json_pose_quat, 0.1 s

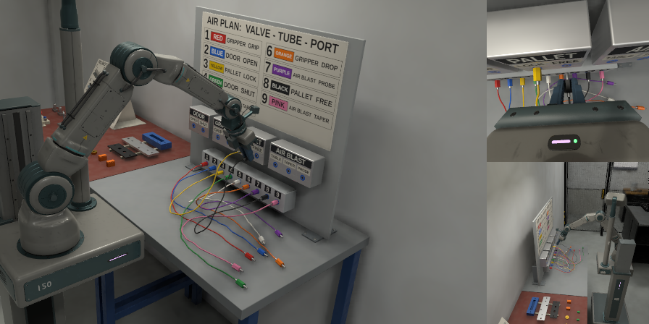R 109 666 1073, 1 50 -87, 100 -1 0, 14. Base. Camera 1134 -387 1686, -65 65 -40, 68 73 8
{"arm": {"position": [0.109, 0.666, 1.073], "rotation": [0.180, -0.687, -0.680, -0.184], "gripper": 0.014}, "base": [0.000, 0.000, 0.000]}

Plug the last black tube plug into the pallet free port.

{"arm": {"position": [0.109, 0.672, 1.073], "gripper": 0.000}}
